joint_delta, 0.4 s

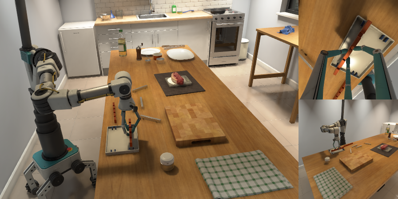R joints 111 123 -94 89 -98 95 2, 199 -727 48, 3 -3 -100, -80 60 -4, 25, tips 0 -7 200, 21 12 199, -22 12 199. Torso joints 260. Base. Camera -413 -1569 783, 59 66 -47, 73 -68 -4

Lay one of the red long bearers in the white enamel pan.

R506529504529493473494485t500516494i495489498m506488497 B500500500
